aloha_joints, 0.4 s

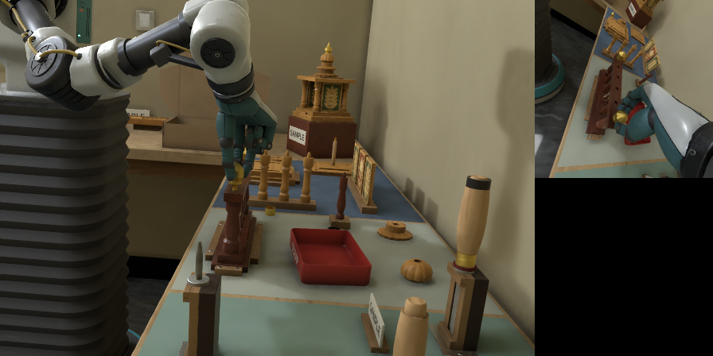R joints 46 43 66 72 -109 -74, 500 -462 943, 0 0 -100, 32 95 0, 20, tips 15 29 124, 24 64 125, 7 64 125, -10 42 56, -22 42 51. Torso joints 336. Base. Camera 568 -1233 1117, -2 97 -23, 100 4 7
[0.810, 0.751, 1.155, 1.256, -1.904, -1.285, 0.21, 0.015, 0.029, 0.124, 0.024, 0.064, 0.125, 0.007, 0.064, 0.125, -0.010, 0.042, 0.056, -0.022, 0.042, 0.051, 0.336, 0.000, 0.000, 0.000]

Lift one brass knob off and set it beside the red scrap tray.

[0.809, 0.733, 1.228, 1.251, -1.887, -1.163, 0.05, 0.016, 0.044, 0.119, 0.023, 0.058, 0.123, 0.006, 0.056, 0.122, -0.010, 0.042, 0.056, -0.021, 0.041, 0.052, 0.336, 0.000, 0.000, 0.000]
